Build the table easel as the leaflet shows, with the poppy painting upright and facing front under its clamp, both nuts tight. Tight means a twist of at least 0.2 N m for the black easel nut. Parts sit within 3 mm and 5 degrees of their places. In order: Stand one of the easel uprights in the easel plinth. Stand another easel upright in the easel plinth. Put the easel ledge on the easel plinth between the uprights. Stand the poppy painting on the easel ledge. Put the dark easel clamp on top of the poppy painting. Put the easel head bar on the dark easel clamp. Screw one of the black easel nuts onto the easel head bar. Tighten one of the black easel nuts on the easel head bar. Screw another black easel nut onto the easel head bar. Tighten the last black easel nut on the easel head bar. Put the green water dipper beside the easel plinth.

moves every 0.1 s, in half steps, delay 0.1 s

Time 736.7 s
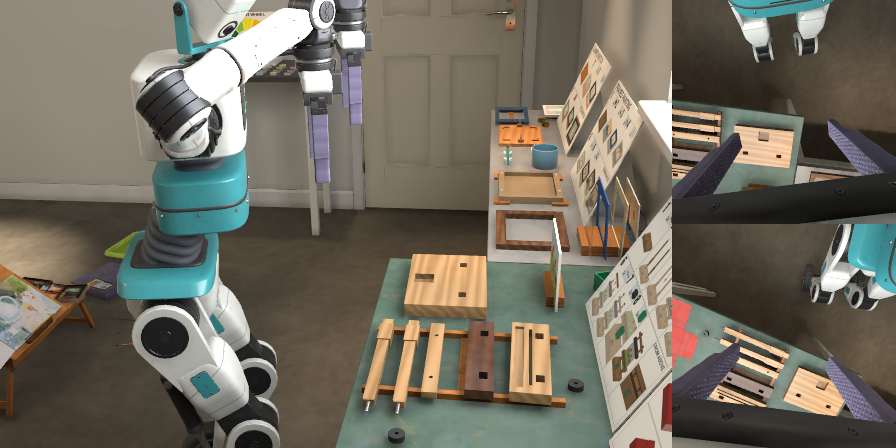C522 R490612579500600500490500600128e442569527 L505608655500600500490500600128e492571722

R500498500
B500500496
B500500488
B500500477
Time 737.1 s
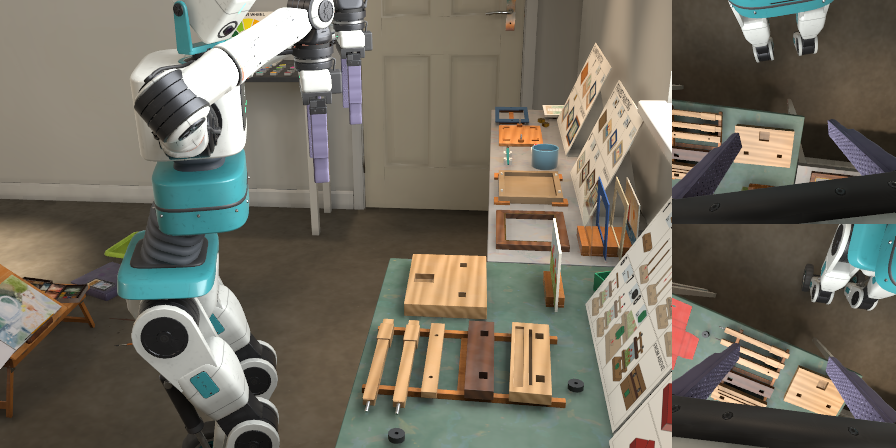C522 R489611578500600500492500600128e440568527 L505608653500600500492500600128e493571720

B500500467
R500500498 B500500458
L500500498 B500500450
R498500499 B500500442
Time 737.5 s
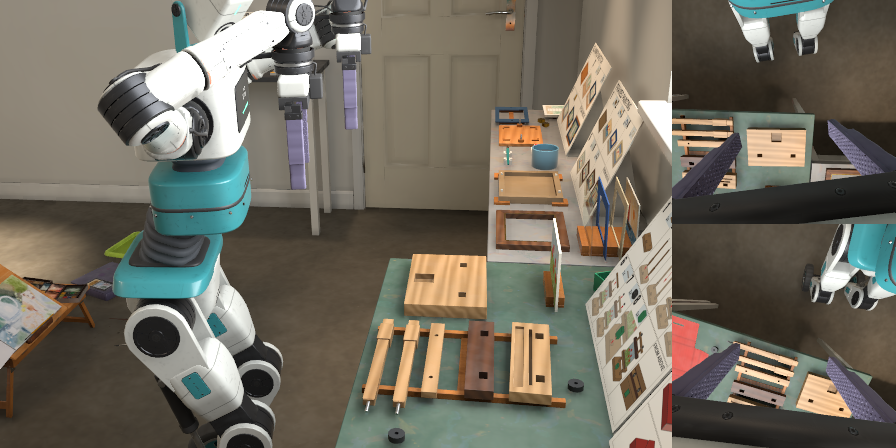C522 R479611569500600500504500600128e423569524 L504608642500600500504500600128e500571710

B500500435
B500500430
B500500426
B500500423
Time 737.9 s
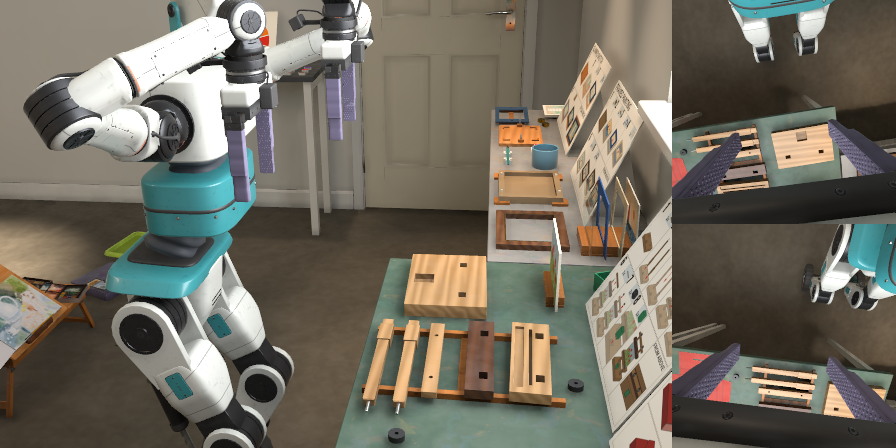C522 R459611557500600500525500597128e395569525 L499608623500600500525500597128e509571690

B500500421
B500500420
B500500421
B500500424
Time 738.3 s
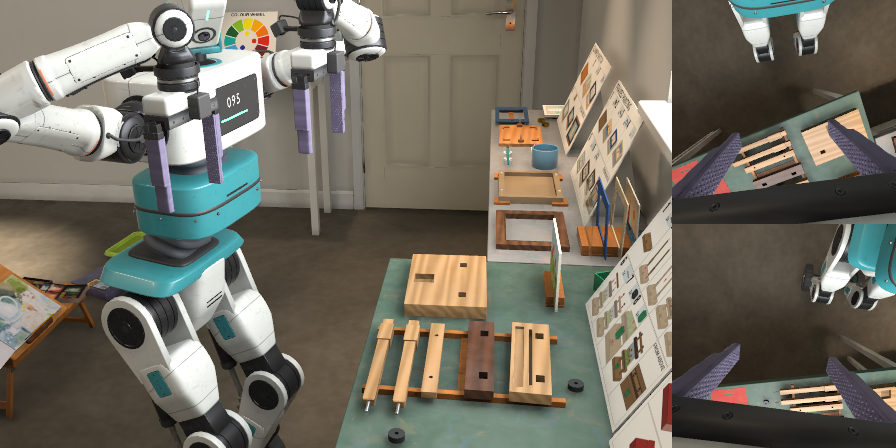C522 R433611549500600500548500588128e364569533 L488608603500600500548500588128e514571666

B500500428
B500500433
B500500439
B500500446
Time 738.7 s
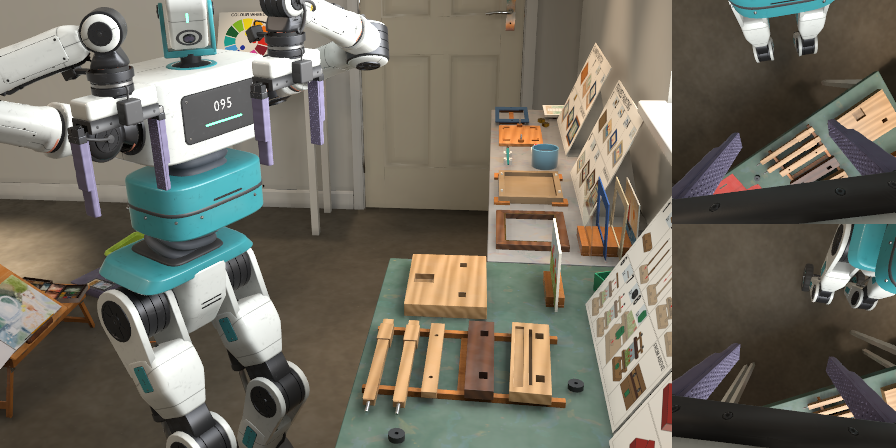C522 R410611547500600500565500576128e339569546 L475608588500600500565500576128e514571645

B500500454
B500500463
B500500473
R502500500 B500500483
